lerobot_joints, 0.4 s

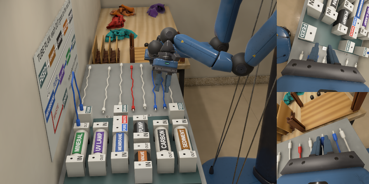R joints 14 2 97 -52 -100 -83, 379 -469 50, -26 -73 -63, -89 44 -14, 13. L joints -39 26 88 -32 -110 -74, 539 -8 132, 32 39 -87, 94 -23 24, 29. Torso joints 726. Base. Camera 1103 1199 848, -31 -82 -48, -93 37 -3
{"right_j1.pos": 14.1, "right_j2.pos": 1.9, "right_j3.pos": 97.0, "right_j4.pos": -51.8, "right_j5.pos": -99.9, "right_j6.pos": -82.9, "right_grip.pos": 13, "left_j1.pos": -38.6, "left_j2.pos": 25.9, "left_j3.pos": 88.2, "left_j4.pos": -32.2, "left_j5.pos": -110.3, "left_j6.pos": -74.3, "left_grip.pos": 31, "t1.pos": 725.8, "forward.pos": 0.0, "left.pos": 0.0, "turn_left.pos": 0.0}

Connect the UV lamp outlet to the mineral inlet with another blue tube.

{"right_j1.pos": 18.2, "right_j2.pos": -0.7, "right_j3.pos": 107.7, "right_j4.pos": -41.1, "right_j5.pos": -99.4, "right_j6.pos": -77.9, "right_grip.pos": 0, "left_j1.pos": -38.6, "left_j2.pos": 25.9, "left_j3.pos": 88.2, "left_j4.pos": -32.2, "left_j5.pos": -110.3, "left_j6.pos": -74.3, "left_grip.pos": 31, "t1.pos": 725.8, "forward.pos": 0.1, "left.pos": 0.0, "turn_left.pos": 0.0}
